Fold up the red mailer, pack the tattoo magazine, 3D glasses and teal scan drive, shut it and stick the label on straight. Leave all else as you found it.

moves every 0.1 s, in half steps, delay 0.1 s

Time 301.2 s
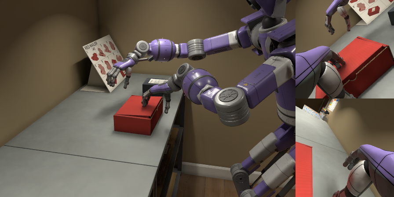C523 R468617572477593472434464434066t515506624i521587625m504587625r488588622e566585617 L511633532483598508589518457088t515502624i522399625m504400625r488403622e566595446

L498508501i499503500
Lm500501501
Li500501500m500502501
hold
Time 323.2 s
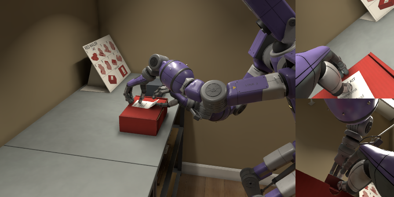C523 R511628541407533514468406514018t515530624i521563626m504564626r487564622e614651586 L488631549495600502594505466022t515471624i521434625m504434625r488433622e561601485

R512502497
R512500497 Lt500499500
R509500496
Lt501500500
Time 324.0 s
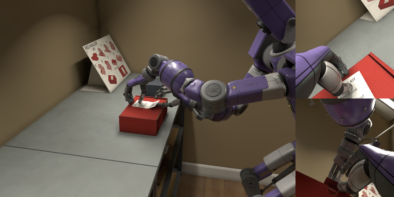C523 R513628540407534513468406514020t515528625i521563626m504564626r487564622e615652586 L488631549495600502594505466022t515471624i521434625m504434625r488433622e561601485

Lt500501500
Rt500499500
hold
R499502498
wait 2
R504500498t500499501
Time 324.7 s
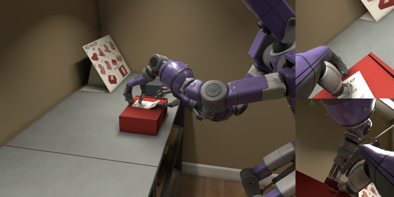C523 R513628540407534513468406514019t514529624i521563626m504564626r487564622e615652586 L487631549495600502594505467023t515472624i521434625m504434625r488433622e561601485

R508498498t501499501 Lt500501500
R510496498
R510494498t500501500
Rt500502500
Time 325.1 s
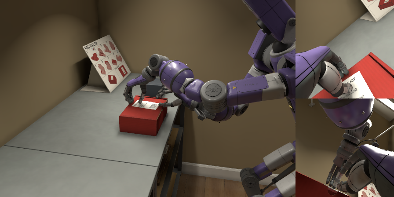C523 R515627539407534513468406514020t515529625i521563626m504564626r487564622e617652586 L487631549495600502594505467023t515472624i521434625m504434625r488433622e561601485

Lt500501501
Lt500502501
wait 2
R537486518t500496500i500504500m500504500r500504500e523502527
R572472542t500499500i500502500m500501500r500501500e547504551 L501502497
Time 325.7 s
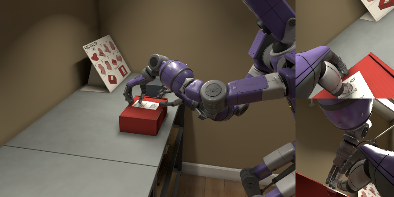C523 R516626540407534513468406514018t515530625i521563626m504564626r487564622e619653588 L487631549495600502594505467023t515472624i521434625m504434625r488433622e561601485

R569470570t500496500i500504500m500504500r500504500e553496573 L507486497
R549472592t500499500i500501500m500501500r500501500e548484586 L519470494t499504500i500499500m500498500r500499500
R537472604t500497500i500503500m500503500r500503500e546472596 L548468485500498500500t499502500
R534472608t500499500i500501500m500501500r500501500e548460599 L577482476t500500499
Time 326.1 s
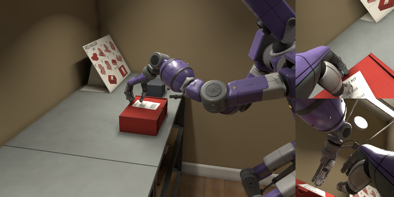C523 R530620556407534513468406514025t515527625i521567626m504567626r487568622e629650605 L490627548495600502594505467026t515475625i521433625m504433625r488433622e561602480

R533472606t500498500i500502500m500502500r500502500e549450598 L576498479t500499500
R531474598e550442589 L559512484
R518484558e530462552 L530524493
R506494522 L510530498
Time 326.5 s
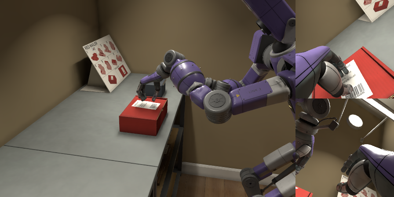C523 R536615575407534513468406513029t515525625i521569626m504569626r487570622e637641621 L504627544495600502594506467026t515474624i521433625m504432625r488432622e563607473

L500534500
L500532500
L500522500
hold
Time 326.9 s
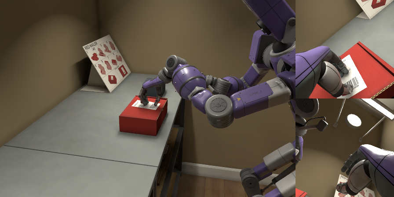C523 R537614578407533513468406514029t515525625i521569626m504569626r487570622e639639623 L505632544495600502594505467026t514473624i521433625m504432625r488432622e564610472

hold
hold
Lt501500500
Lt502500500
hold
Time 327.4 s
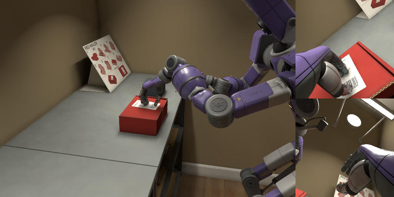C523 R537614578407533513468406514029t515525625i521569626m504569626r487570622e639639623 L505632544496600502594505467026t514474624i521433625m504432625r488432622e564610472

hold
L499494498t502501501
L498470495
L494450477i500499500
L492448449t499502500i500498500m500498500r500498500
